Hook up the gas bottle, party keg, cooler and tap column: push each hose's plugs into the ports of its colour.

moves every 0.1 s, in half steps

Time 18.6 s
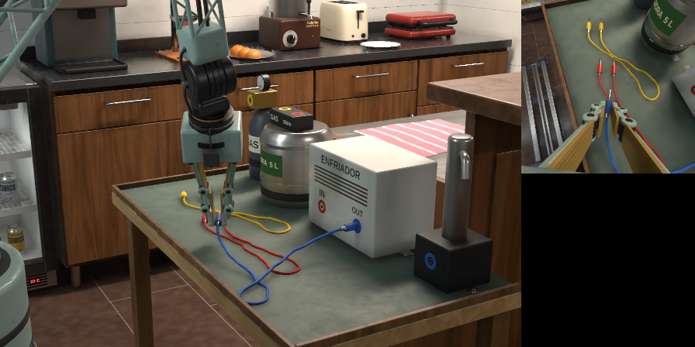C517 R474643647502594534600500497014e453452590

R575470435500528506500
R579484430497532508500
R583488429496534507500
R583490429496534505500
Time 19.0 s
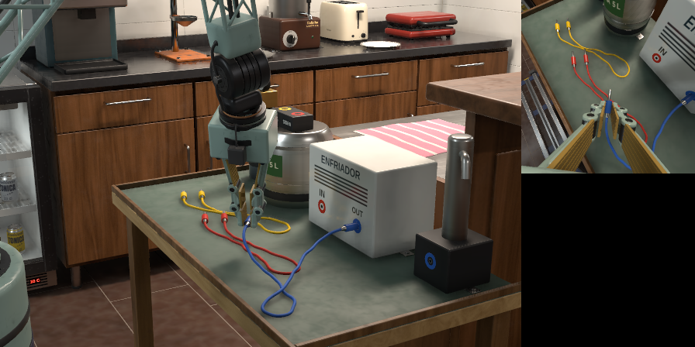C517 R492639631503594533596506473014e464447577

R583494431496534505500
R583496431496534505500
R583500431496534505500
R583502431497534503500
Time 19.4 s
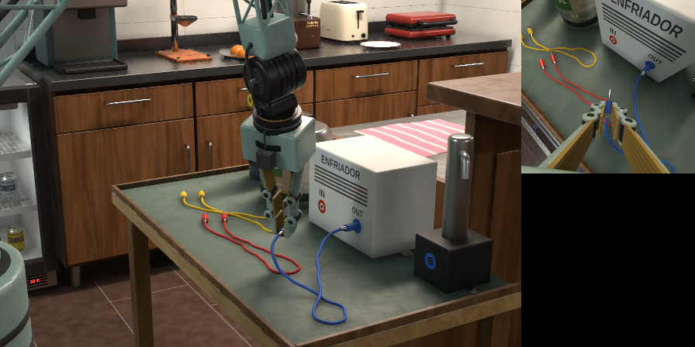C517 R509639616506595530586511450014e474446566

R583502429497534503500
R585506432497534503500
R585510432497532503500
R584510434497532501500
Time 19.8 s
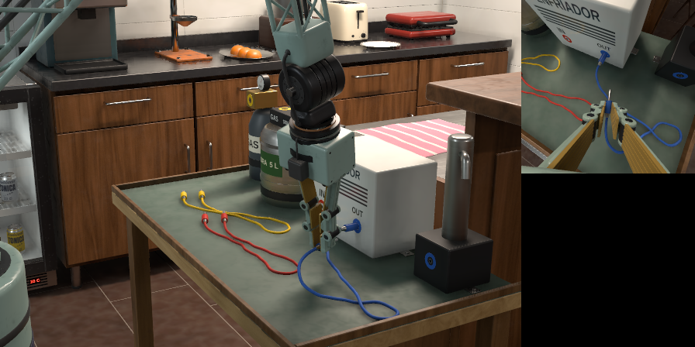C517 R528640601509596528570514430014e485448555

R584510434497532501500
R587510437497532501500
R588512439498532499500
R589512450499528497500
